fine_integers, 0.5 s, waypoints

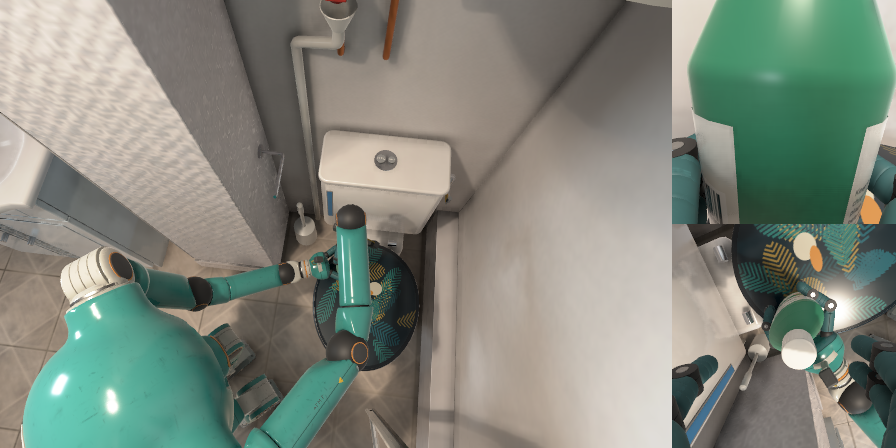R 588 57 689, 3 2 -100, -88 -48 -3, 106, tips 0 -62 146, 12 61 147, -12 61 147. L 605 42 529, 90 -44 0, -44 -90 0, 49, tips 0 42 142, 12 -24 144, -12 -23 144. Camera 355 -184 1823, 20 26 -94, 79 -62 0
58828,5730,68926,-26754,15824,-178,10585,0,-6235,14559,1151,6070,14700,-1152,6050,14687,60459,4180,52874,19674,-4560,19781,4853,0,4213,14247,1151,-2364,14416,-1151,-2337,14404

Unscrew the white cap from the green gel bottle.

63902,-1590,70236,-19716,22899,-1942,7243,0,-4880,14549,1152,3865,14668,-1152,3836,14655,60248,4279,52367,19771,-4569,19716,3345,0,1153,13643,1152,-50,13779,-1151,-75,13775
